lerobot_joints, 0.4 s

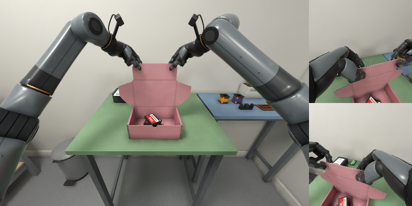R joints 81 55 -37 91 81 -73 65, 671 -74 300, 4 62 -78, 100 0 5, 7, tips 17 34 124, 24 57 125, 6 57 125, -13 40 66. L joints 81 49 -27 67 -102 78 -137, 674 75 300, 5 -61 -79, -100 -2 -5, 11, tips 17 -31 123, 25 -61 124, 6 -57 125, -13 -40 67. Torso joints 482. Base. Head 0 30. Camera 141 1 412, 87 1 -50, 1 -100 0
{"right_j1.pos": 81.3, "right_j2.pos": 55.0, "right_j3.pos": -36.5, "right_j4.pos": 90.7, "right_j5.pos": 80.8, "right_j6.pos": -72.6, "right_j7.pos": 65.1, "right_grip.pos": 7, "right_thumb_x.pos": 16.6, "right_thumb_y.pos": 33.6, "right_thumb_z.pos": 123.8, "right_index_x.pos": 24.4, "right_index_y.pos": 57.0, "right_index_z.pos": 125.0, "right_middle_x.pos": 5.6, "right_middle_y.pos": 57.1, "right_middle_z.pos": 124.8, "right_ring_x.pos": -13.1, "right_ring_y.pos": 40.4, "right_ring_z.pos": 66.4, "left_j1.pos": 80.8, "left_j2.pos": 48.7, "left_j3.pos": -26.7, "left_j4.pos": 67.1, "left_j5.pos": -101.8, "left_j6.pos": 77.8, "left_j7.pos": -136.9, "left_grip.pos": 12, "left_thumb_x.pos": 16.7, "left_thumb_y.pos": -31.3, "left_thumb_z.pos": 123.4, "left_index_x.pos": 24.8, "left_index_y.pos": -61.3, "left_index_z.pos": 124.4, "left_middle_x.pos": 5.6, "left_middle_y.pos": -57.0, "left_middle_z.pos": 124.6, "left_ring_x.pos": -13.1, "left_ring_y.pos": -40.2, "left_ring_z.pos": 67.2, "t1.pos": 481.7, "forward.pos": 0.0, "left.pos": 0.0, "turn_left.pos": 0.0, "pan.pos": 0.4, "tilt.pos": 29.8}

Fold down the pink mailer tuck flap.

{"right_j1.pos": 73.9, "right_j2.pos": 59.8, "right_j3.pos": -34.9, "right_j4.pos": 102.8, "right_j5.pos": 72.5, "right_j6.pos": -63.6, "right_j7.pos": 68.2, "right_grip.pos": 0, "right_thumb_x.pos": 16.8, "right_thumb_y.pos": 38.4, "right_thumb_z.pos": 123.9, "right_index_x.pos": 24.2, "right_index_y.pos": 52.2, "right_index_z.pos": 125.2, "right_middle_x.pos": 5.6, "right_middle_y.pos": 53.2, "right_middle_z.pos": 125.0, "right_ring_x.pos": -13.3, "right_ring_y.pos": 40.4, "right_ring_z.pos": 66.5, "left_j1.pos": 72.7, "left_j2.pos": 51.9, "left_j3.pos": -22.7, "left_j4.pos": 80.1, "left_j5.pos": -106.1, "left_j6.pos": 70.2, "left_j7.pos": -135.4, "left_grip.pos": 4, "left_thumb_x.pos": 16.7, "left_thumb_y.pos": -32.1, "left_thumb_z.pos": 123.5, "left_index_x.pos": 24.6, "left_index_y.pos": -54.9, "left_index_z.pos": 124.5, "left_middle_x.pos": 5.6, "left_middle_y.pos": -52.0, "left_middle_z.pos": 124.6, "left_ring_x.pos": -13.1, "left_ring_y.pos": -40.2, "left_ring_z.pos": 67.5, "t1.pos": 486.3, "forward.pos": 0.1, "left.pos": 0.0, "turn_left.pos": 0.0, "pan.pos": 0.4, "tilt.pos": 29.9}
